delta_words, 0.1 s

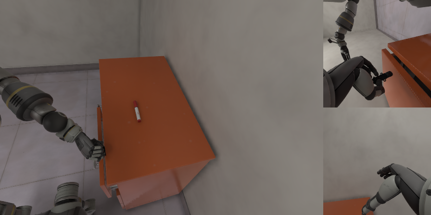R 77 416 -11, 16 35 92, 91 -41 0, 81, tips 13 -10 103, 18 89 104, 3 90 105, -11 90 102, -24 88 86. L -146 596 263, 80 55 26, -33 3 94, 6, tips 15 -25 91, 15 -49 92, 5 -37 55, -8 -34 49, -18 -34 45. Camera 647, 9 76 64, 99 -12 0

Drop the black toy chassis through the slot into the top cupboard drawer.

R right 0 tipaway 0 L left 13 down 5 near 1 tipaway 4 cw 2 tipright 6 close 6t500496498i501504498m500500500r500500500l500500500
